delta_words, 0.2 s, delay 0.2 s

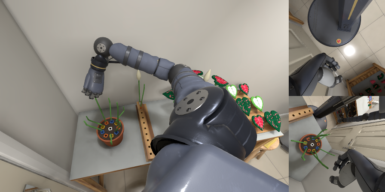R -239 465 424, -59 79 19, 15 34 -93, 9, tips 15 14 124, 20 41 116, 5 35 96, -9 33 67, -20 34 63. L -51 1042 -416, 22 59 -78, 9 -80 -59, 21, tips 15 -29 124, 21 -64 125, 4 -65 125, -12 -65 122, -28 -67 109. Base. Head -56 49. Camera 1636, 0 75 66, 100 0 0

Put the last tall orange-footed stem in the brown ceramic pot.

R right 56 up 22 away 50 tipnear 2 cw 4 tipleft 10 open 1t500500500i500500500m500501500r499500500l501500500 L right 0 open 1t500500500i500500500m500500501l500500500 B500500500
